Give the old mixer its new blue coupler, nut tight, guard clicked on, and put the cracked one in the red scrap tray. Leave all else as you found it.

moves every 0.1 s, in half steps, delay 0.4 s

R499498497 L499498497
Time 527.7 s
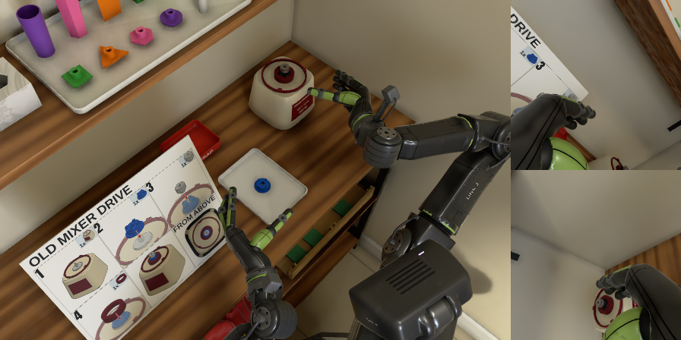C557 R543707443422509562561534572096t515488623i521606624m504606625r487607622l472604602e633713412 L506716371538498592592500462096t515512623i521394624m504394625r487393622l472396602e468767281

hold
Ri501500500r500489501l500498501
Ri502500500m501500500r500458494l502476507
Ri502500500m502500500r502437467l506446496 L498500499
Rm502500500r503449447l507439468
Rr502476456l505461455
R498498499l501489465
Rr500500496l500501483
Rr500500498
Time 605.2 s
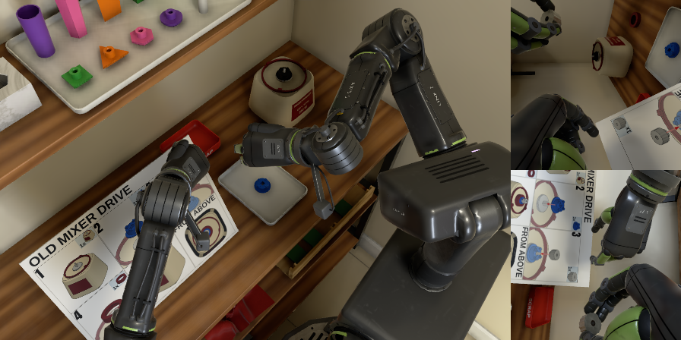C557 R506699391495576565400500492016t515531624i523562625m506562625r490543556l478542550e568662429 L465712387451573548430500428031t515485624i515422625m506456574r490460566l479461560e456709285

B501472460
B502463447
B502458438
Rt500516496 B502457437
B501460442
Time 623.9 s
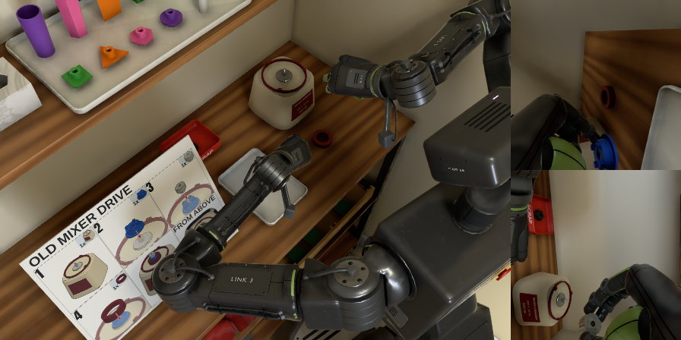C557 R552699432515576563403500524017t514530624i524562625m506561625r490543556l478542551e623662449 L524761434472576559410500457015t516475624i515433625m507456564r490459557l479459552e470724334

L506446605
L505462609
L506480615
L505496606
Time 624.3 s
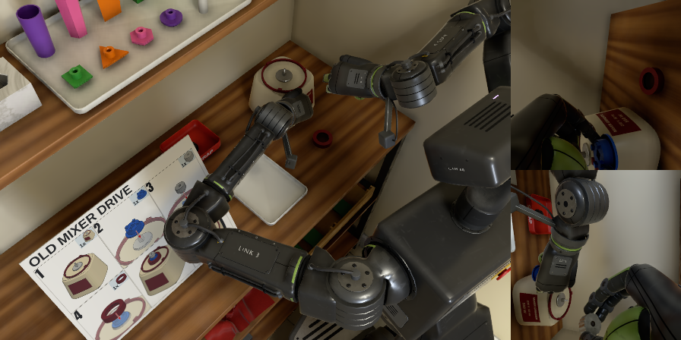C557 R552699432515576563403500524017t514530624i524562625m506561625r490543556l478542551e623662449 L525746456472576559410500457015t516475624i515433625m507455563r490458556l478459551e475717355

L504504591502500501500
L502510564
L500516533
L497514510
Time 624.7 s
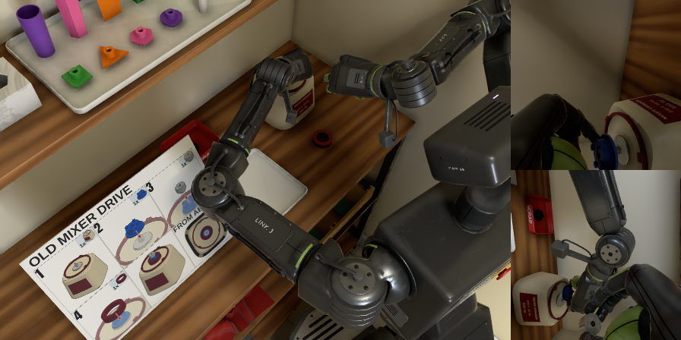C557 R552699432515576563403500524017t514530624i524562625m506561625r490543556l478542551e623662449 L526739481472576558410500457015t516475624i515433625m507455563r490458556l478459551e487711374

Rt500510497
hold
hold
hold
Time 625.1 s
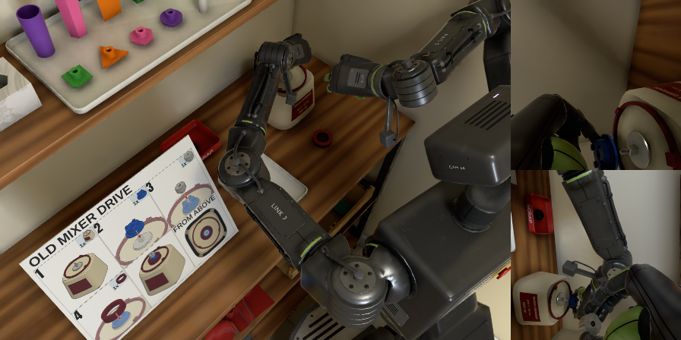C557 R552699432515576563403500524017t514530624i524562625m506561625r490543556l478542551e623662449 L526742494472576558410499457015t516475624i515433625m507455563r490458556l478459551e499711385

hold
hold
hold
hold
L501500496
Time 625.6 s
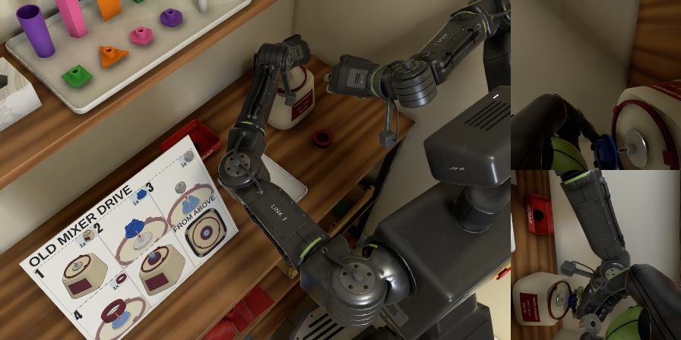C557 R552699432515576563403500524017t514530624i523562625m506561625r490543556l478542551e623662449 L526742494471576559410499457015t516475624i515433625m507455563r490458556l478459551e499712385

L500504497
L498508499t500485496i502514497r500499500
L501508498500498503500
L501508498
L501508498
L500510497
L502510497
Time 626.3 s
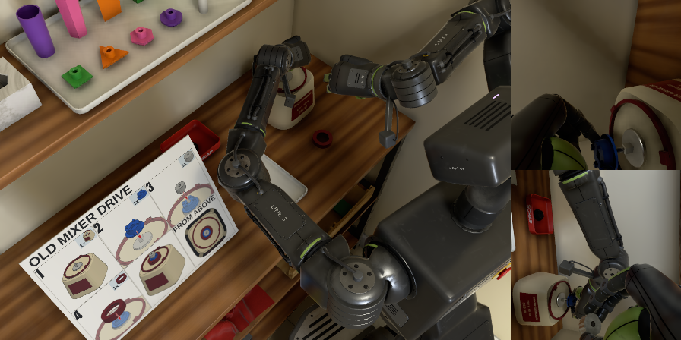C557 R552699432515576563403500524017t514530624i523562625m506561625r490543556l478542551e623662449 L525744494471576559410499457015t515475624i515433625m507455563r490457556l478459551e499713385

L501508496
Rt502511497m500494497 L500508497
L500508497
L502508497e502500501
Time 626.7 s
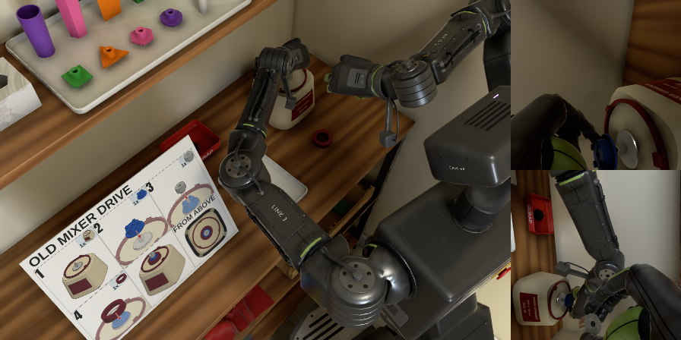C557 R552699432515576563403500524017t514530624i523562625m506561625r490543556l478542551e623662449 L525746494470575559410498456015t514474624i515433625m507455563r490457556l478459551e499714385

L502508497
L500506497
L500508497
L500508497
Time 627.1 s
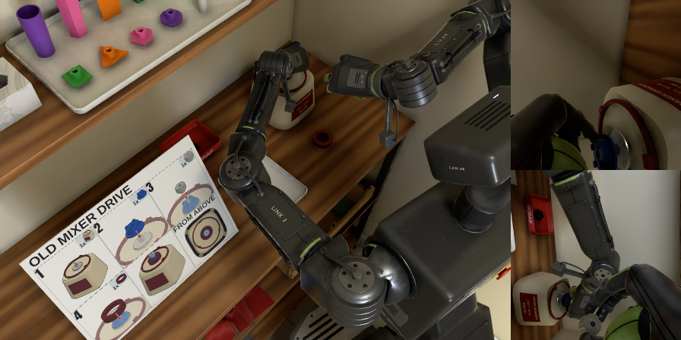C557 R552699432515576563403500524017t515530624i523562625m506561625r490543556l478542551e623662449 L525749494470575559410498456015t514474624i515433625m507455563r490457556l478459551e499715385

L501508498
hold
L500498497
hold
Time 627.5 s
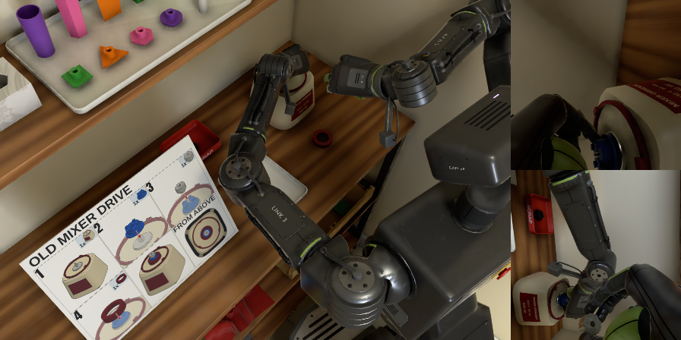C557 R552699432515576563403500524017t515530624i523562625m506561625r490543556l478542551e623662449 L525751494470575559410498456015t515474624i515433625m507455563r490457556l478459551e499715385

hold
hold
Rt500512497m500495498
hold
Lt501487497i502513496
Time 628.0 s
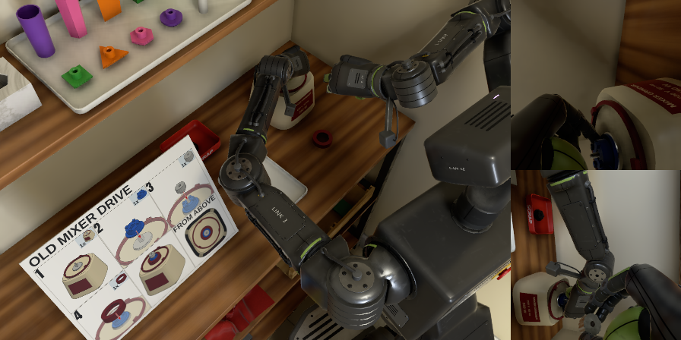C557 R552699432515576563403500524017t515530624i523562625m506561625r490543556l478542551e623662449 L525752494470575559410498456015t515474624i515433625m507455563r490457556l478459551e499716385

L501498498t501494499i501506499
Ri499493498 L501496498t500501500i500499500
Rt500513497 L501492498t500503500i500497500
L500490497t500504500i500496500
L500480497t500510500i500490500m500501504r500501502l500501502
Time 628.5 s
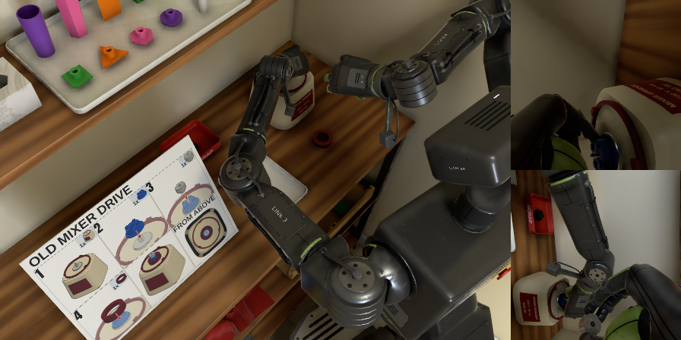C557 R552699432515576563403500524017t515530624i523562625m506561625r490543556l478542551e623662449 L525752494470575559410498456015t515474624i515433625m507455563r490457556l478459551e499716385

Rt501512497 L502472497t500508500m500502507r500500504l500501503
L502466494t500505500i500494500m500501508r500501504l501503504
Rt501511497i499494498m500495498 L500462490i500499500m500500506r500503504l501501505
Rt501510497m500496498 L492462474500496500500m500500505r500503504
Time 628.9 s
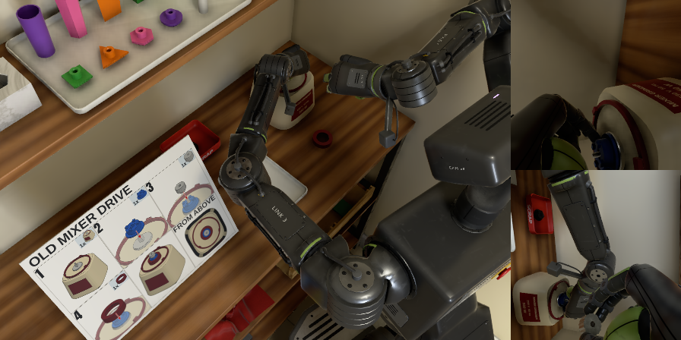C557 R552699432515576563403500524017t514530624i524561625m506561625r490543556l478542551e623662449 L525751494470575559410498456020t515477624i515430625m507455563r490457556l478459551e499715385

L483462452503494500500r500502504l500500503
L474458428503492500500r500500502
Rt502512497m500495498 L468452410500490500500r500500502l500500502
Rt502514496i498493498m500494498 L465448401500490500500e433472427
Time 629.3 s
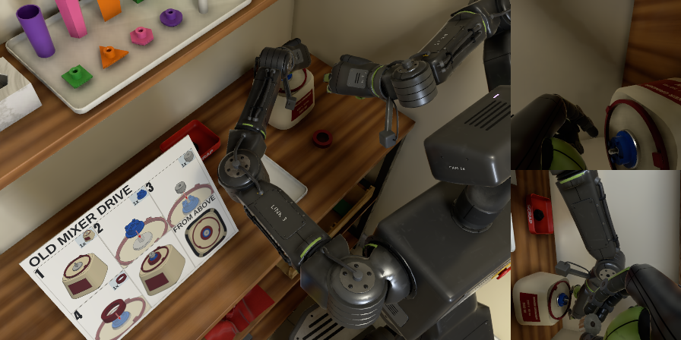C557 R552699432515576563403500524017t514530624i524562625m506561625r490543556l478542551e623662449 L525744493470575559410498456031t515485624i515421626m507457571r490459561l479461556e498712385

Rt502515496i498492498 L464446398503490500500r500499502
L466450396500488500500
Rt501514496 L464448398500488500500
Rt501513497i499492498 L465450401500488500500
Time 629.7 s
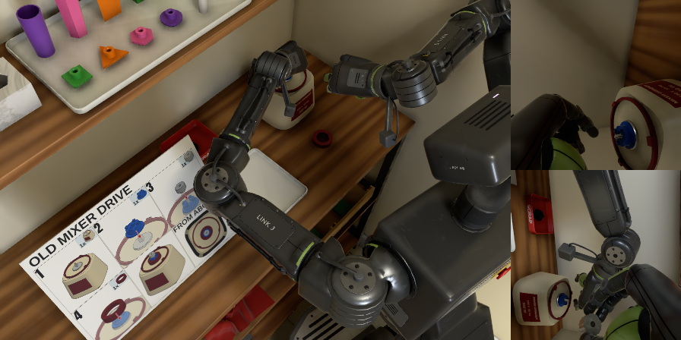C557 R552699432515576563403500524017t514529624i524561625m506561625r490543556l478542551e623662449 L520735479466574558413499451030t515485624i515422626m507457574r490460564l479461559e486709373

Rt501512497i499493498m500495498 L466450402500490500500
Rt501511497 L473458417500492500500
Rt501509498i499494498m500496499 L479466434500492500500
Rt501508498i499495498m500497499 L489478459
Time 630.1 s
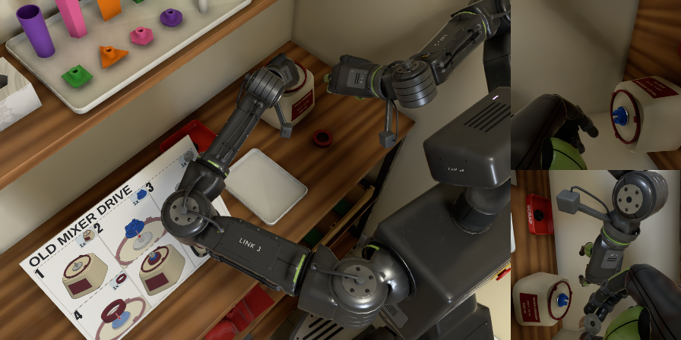C557 R552699432515576563403500524017t514530624i523562626m506561625r490543556l478542551e623662449 L512724457462573556417500444030t515485624i515422626m507457574r490460566l478461560e474704355

hold
Rt501507498i499496499
Rt501508498r500500501
Rt501509498i499495499
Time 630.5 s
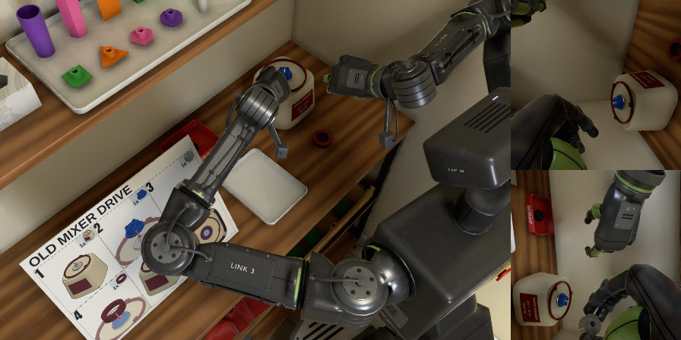C557 R552699432515576563403500524017t514530624i524562626m506561625r490543556l478542551e623662449 L506715438458573554422500438030t515485624i515422626m507457574r490460566l479461560e468701339

Ri499494498
Rr500500499
hold
hold
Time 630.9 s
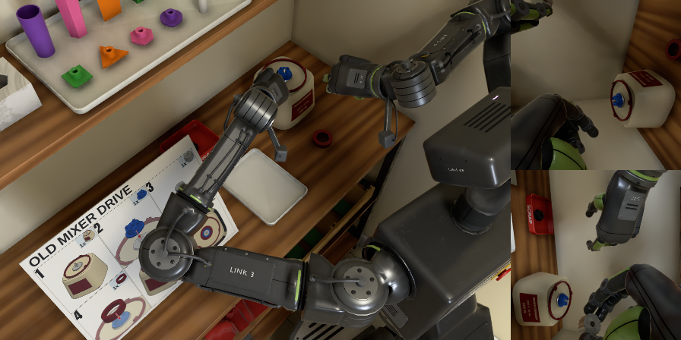C557 R552699432515576563403500524018t515529624i523562626m506562625r490543556l478542551e623662449 L505714437458573553422500438030t515485624i515422626m507457574r490460566l479461560e468700337

Rt501507498i499496499 B500501502
Rr500500501 B499508512
B497519529
Rt500508498i499495499 L496498492 B495529545
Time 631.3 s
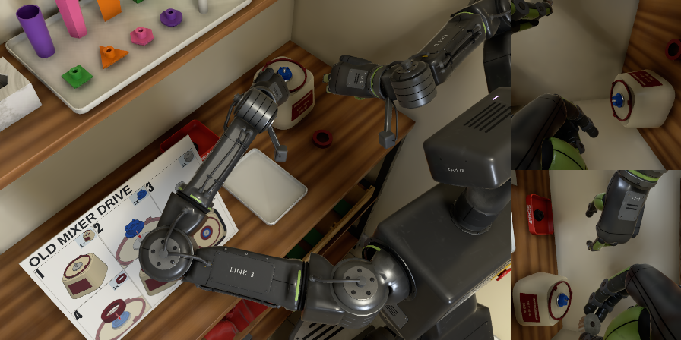C557 R552699432515576563403500524018t515529624i523562625m506561625r490543556l478542551e623662449 L505714436457573553422500438030t515485624i515422626m507457574r490460566l479461560e468700337

Rt500510498 B494536557
Ri499494498r500500499 B493540563
B493541563
Rt501508498 B493537558
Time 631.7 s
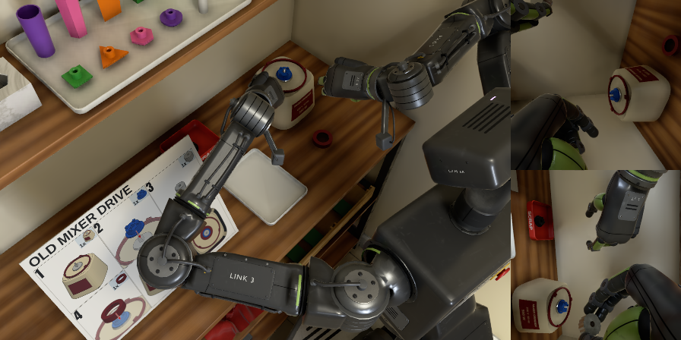C557 R547699429512576564402499520018t515529624i523562626m506561625r490543557l478542551e616662448 L500714432455573551424499434030t515485624i515422626m507457574r490460566l479461560e465700329

Ri499495499 B494530548
Rt501507498m500497499 B496521533
Rr500500501 B499510515
Ri500496498 L506498508
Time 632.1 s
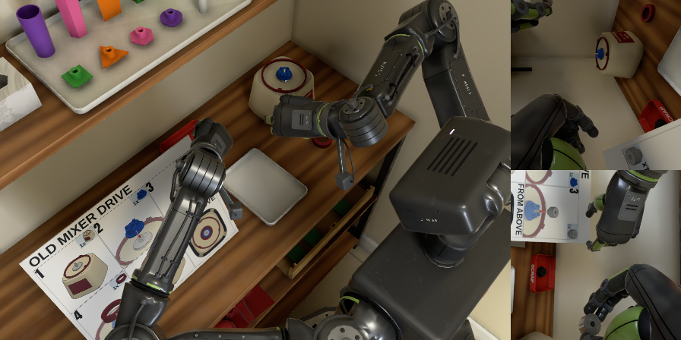C557 R518699404501576565400500501017t514530624i523562626m506562625r490543556l478542551e584662437 L472714397447573542438500422030t515485624i515422626m507457574r490460566l479461560e458700293

Rm500498499l501499501
Rm500497499
Rt501509498i499495499m500496499
Rt501512497i498493498m500495498l500501500
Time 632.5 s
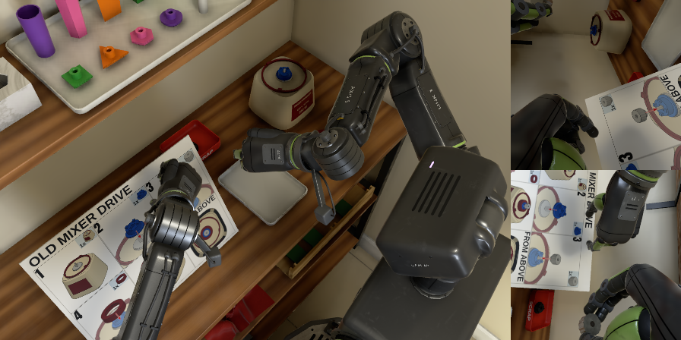C557 R506698387494575565400500491018t514529624i523562626m506562625r490543556l478542551e568662429 L460714376443573537446500416030t515485624i515422626m507457574r490460566l479461560e457700273

Rr500500499l500501499
Rt501511497
hold
hold
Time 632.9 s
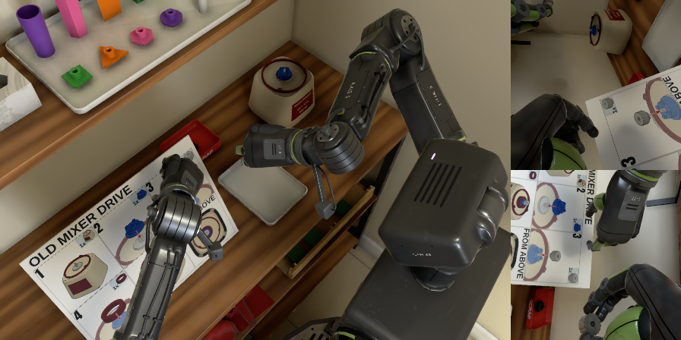C557 R507699390494576565400500491018t514529624i524562625m506562625r490543557l478541552e568662429 L461714379442573536446500416030t515485624i515422626m507457574r490460566l479461560e457700272

R509510528496498501500
R514522556490496499500t501510497i499494498
R519534586484494498500
R524542604479494497500
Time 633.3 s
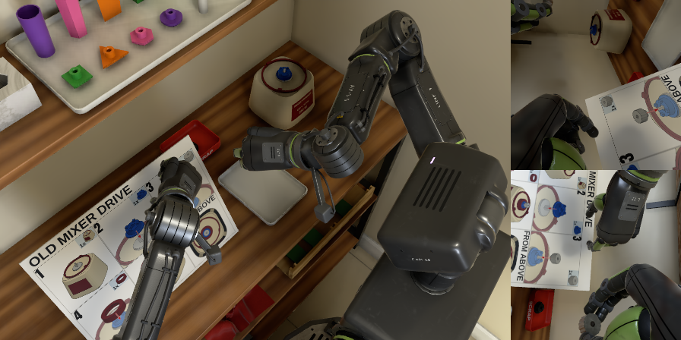C557 R506699389494576565400500491017t514530624i523562625m506561625r490543556l478542551e567662428 L460714378442573537446500416030t515485624i515422626m507457574r490460566l479461560e457700272

R525546613479494497500t501511497
R525546613479494497500t502513497i499493498m500495498e613578539
R524546611479494497500t502515496i499492498m500494498e612566523
R522546611479492497500t502517495i499491497m500493497e599558511
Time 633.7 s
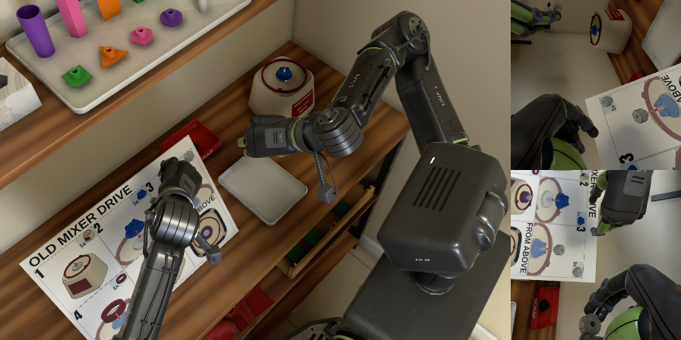C557 R508704400493580559401500488017t514530624i523562625m506561625r490543556l478542551e578671438 L460714378443573537446500416030t515485624i515422626m507457574r490460566l479461560e457700272

R523546613479492497500e578548501
R523548613479494497500t501515496
R523548613481494496500t501514496i498492498m499494498
R521546614481492496500
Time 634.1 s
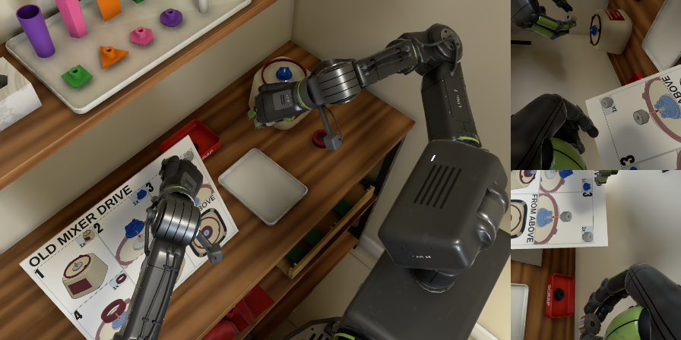C557 R513715425493589544401500484017t515530624i523562625m506561625r490543556l478542551e602688448 L461714378442573537446500416030t515485624i515422626m507457574r490460566l479461560e457700272

R521546614481492496500t501513496
R522542611481494496500t501512497i499493498m500495498
R521532606482494495500t501511497
R520520602482494495500t501510497i499494498m501496498
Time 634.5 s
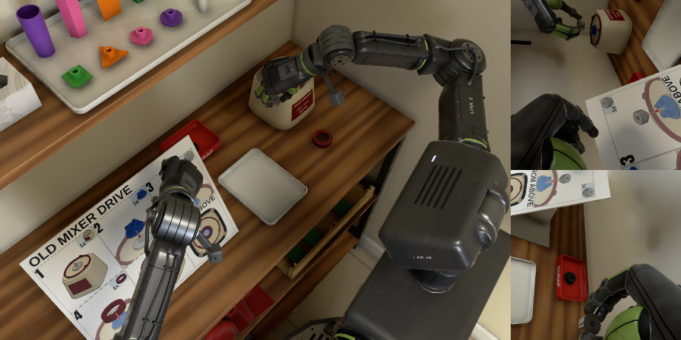C557 R517727449494596528402500478017t515530624i524562625m507561625r490543556l478542551e616697448 L461714378442573537446500416030t515485624i515422626m507457574r490460566l478461560e457700272

R519510593485494496500t501509498e437496506
R515506579488496496500
R512504564491496497500t501511497
R509510542
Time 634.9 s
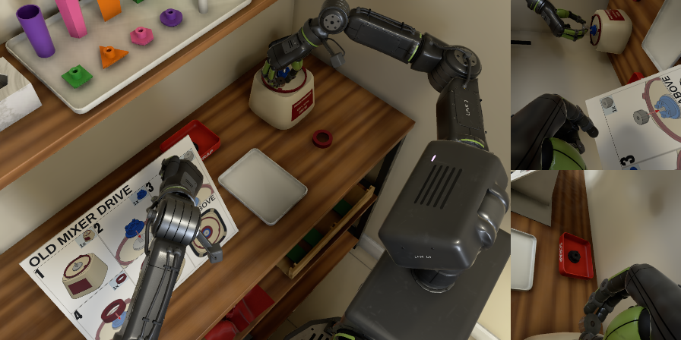C557 R521736474496599512404500473017t515530624i524562626m506561625r490543556l478542551e614702448 L461714378442573537446500416030t515485624i515422626m507457574r490460566l478461560e457700272

R506506520499500498500
R503502505t501512497i499494498
R502498499i499493498
R502498496502500499500
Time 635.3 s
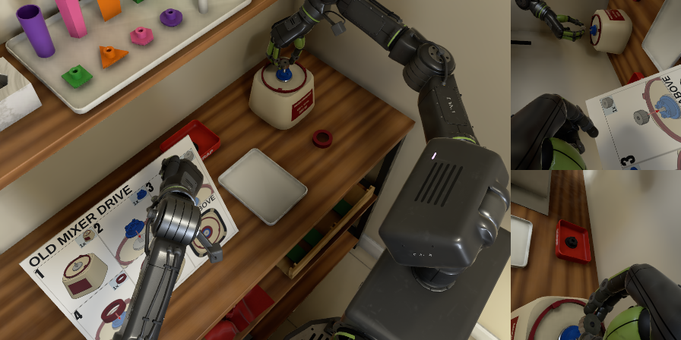C557 R525739492499600500405499469017t514529624i523562625m507561625r490543556l478542551e599701449 L461714378442573537446500416030t515485624i515422626m507457574r490460566l479461560e457700272

Rt502512497
hold
R501496497
hold
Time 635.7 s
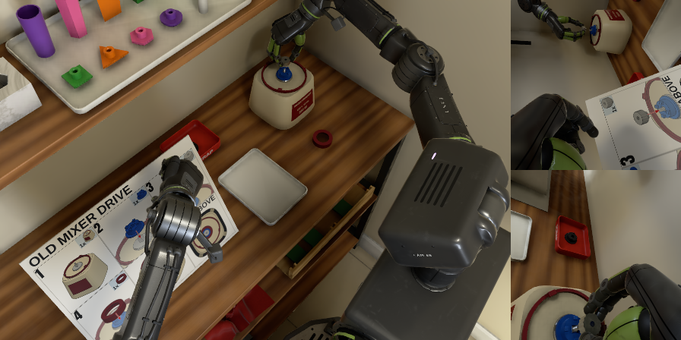C557 R525740495499600500405499469017t514530624i524562625m507561625r490543556l478542551e595701449 L461714378442573537446500416030t515485624i515422626m507457574r490460566l479461560e457700272

R499498496
R498502494
R500506493
R501506494
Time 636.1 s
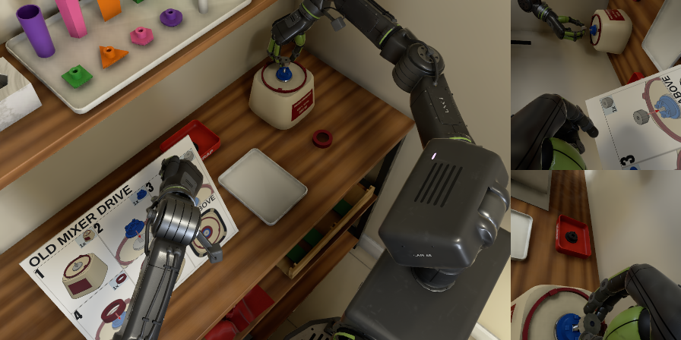C557 R525740495500600500405500469017t515530624i524562626m507561625r490543556l478542551e595701449 L461714378442573536446500416030t515485624i515422626m507457574r490460566l479461560e457700272

R499506496
R499506496
R499508496
R502508496
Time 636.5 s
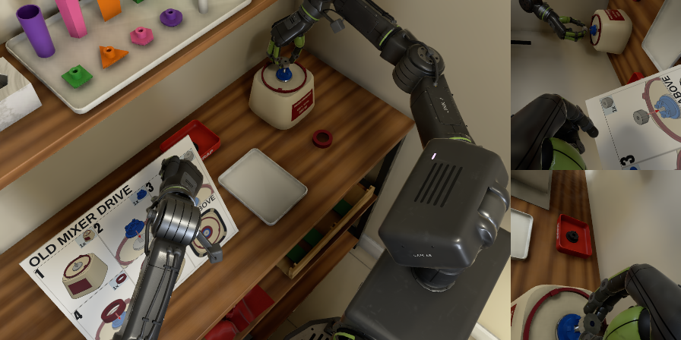C557 R525742494500600500405500469017t515530624i524562626m507561625r490543556l478542551e595702449 L461714378442573537446500416030t515485624i515422626m507457574r490460566l479461560e457700272

R502506496
R501506497
hold
Rt501510497
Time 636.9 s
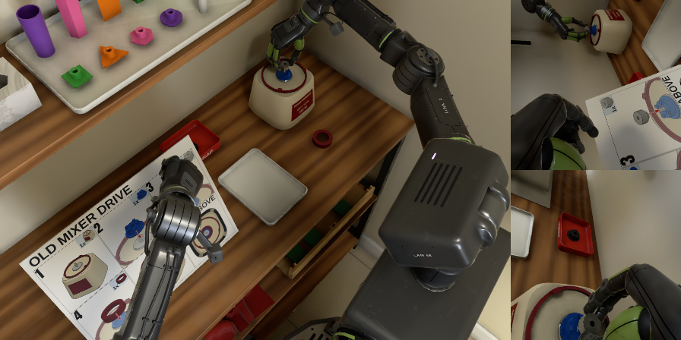C557 R525744494500600500405500469017t515530624i524562626m507561625r490543556l478542551e595703449 L461714378442573536446500416030t515485624i515422626m507457574r490460566l479461560e457700272

hold
Rt501511497
Rt501512497 L501498497
R501498497500526500500t501511497
R501498497500560500500t501510498m499496499
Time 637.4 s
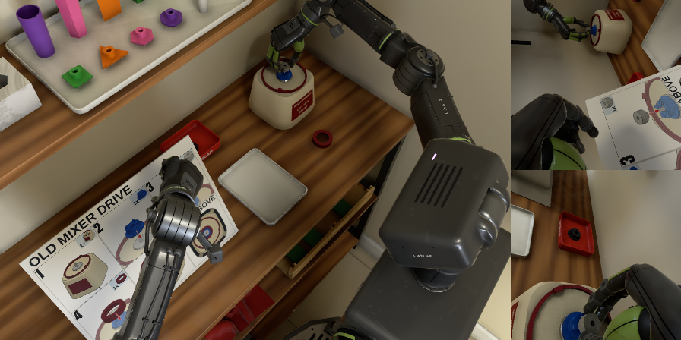C557 R525745494500600500405500469017t515530624i524562626m507562625r490543556l478542551e596704449 L461714378442573537446500416030t515485624i515422626m507457574r490460566l479461560e457700272

R502496496500580500500i499494498m499497499e580492497 Le502500503
R502496496498582501500t502509498
R501496497498582501500t502508498i499495498m500497499
R498496497498582501500t502506499i499495499m500497500
R499496496499582503500i499496499m500497499r500500501l501500501
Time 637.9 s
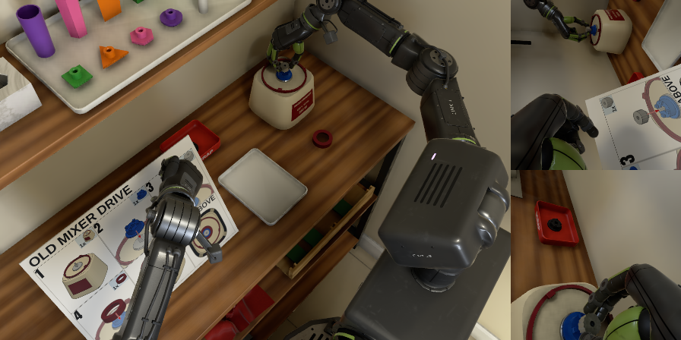C557 R525746494501600500400501498017t514530624i524562626m506562625r490543556l478542551e603704449 L461714378442573537446500416030t515485624i515422626m507457574r490460566l479461560e457700272

R499498496500582500500t502506499m500498499l501499501
R499498496499588498500t502504499i499497499r500499502l501499502
R499498496497598499500t502503499m500498499r500499502l500499502
R499498498498606501500i499497499r500499503l500499502
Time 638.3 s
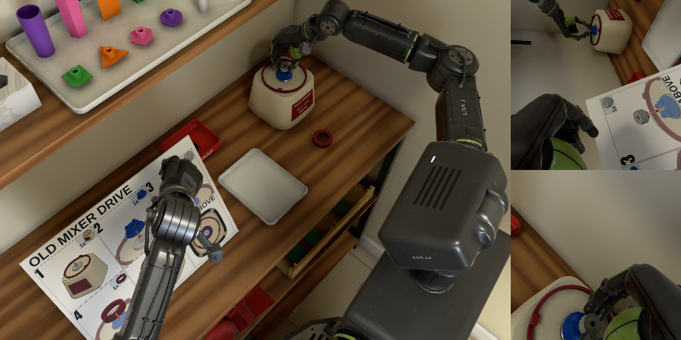C557 R525746494500600500418500557018t514529624i524562626m506562626r490543556l478542551e614701448 L461714378442573536446500416030t515485624i515422626m507457574r490460566l479461560e457700272

R499498498499610498500l500499502
R499500496497610499500t503508498i499496499m500497499
R499500496497612499500t503512497i499495498m500496498r500501498l500501499e387492487
R499496496499604498500t503513497i499494499m500495499l501501498
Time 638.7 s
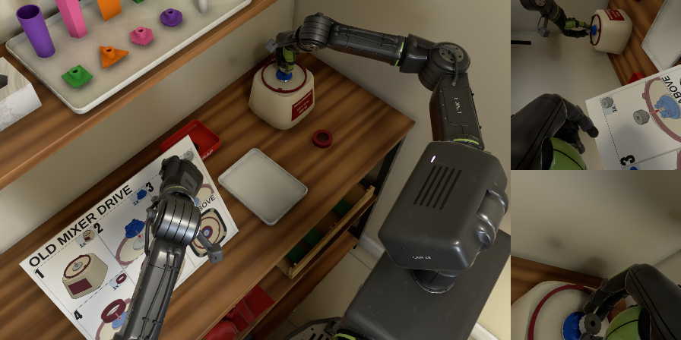C557 R525745494499600500474500596018t514529624i524562626m506562625r490542559l479540553e608700449 L461714378442573536446500416030t515485624i515422626m507457574r490460566l478461560e457700272

R499494496498592497500m500495499r500501497
R501494497497580499500t504514496i499493498m500494498r499501497l500501498
R501494494497552499500t504511497i499495498m500495498
Rt505509498i500496498m500496498
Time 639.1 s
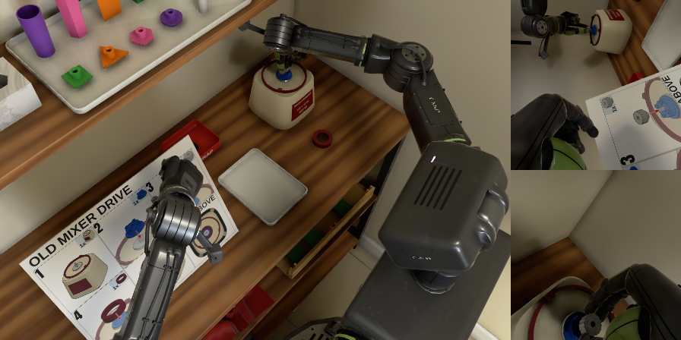C557 R525745495499600500553500585018t514529624i523562625m506562625r490542559l478540554e588699448 L461714378442573537446500416030t515485624i515422626m507457574r490460566l479461560e457699272

R501494494498504501500t504506499i500497499m500497499
Rt504505499m500498499r500499501l501500501
R499496496t503504499i499497499
R499498496500498500500t501502500i500499500m500499500l500500501
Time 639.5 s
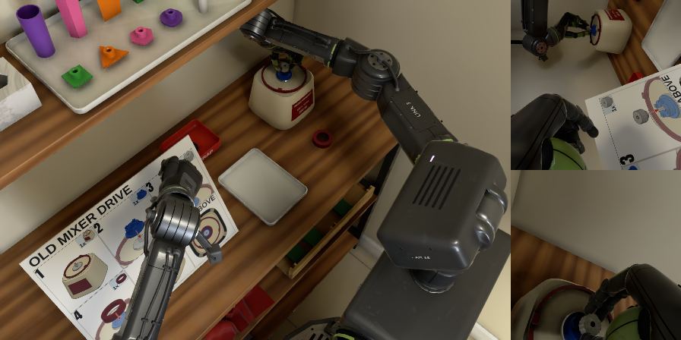C557 R525745495500600501586499551017t514530624i523562626m506562626r490543556l478541552e570699442 L461714378442573536446500416030t515485624i515422626m507457574r490460566l479461560e457699272

R501500494500492500500t499500500i500501500m500501500r500501499l500500499
R502500496498462501500t499497500i500503500m500503500l500500499
R502500496500428500500t500495500i500505500m500505500e577496528
R503498498500408500500t500493500i500508500m500509500r500499502l501498502
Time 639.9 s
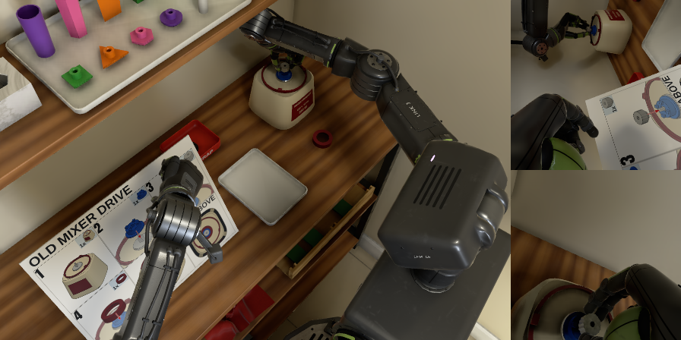C557 R525745495500600500586500550019t515529624i524562626m506562626r490542557l478541552e569699442 L461714378442573537446500416030t515485624i515422626m507457574r490460566l479461560e457699272

R503496498500398500500t501496500i500506500r500497504l501498503
R501496497500394500500m500504500r500498506l501498505e600500512
R501498497500392500500r500500504l500499504
R501496497501392502500m500499500r500500504
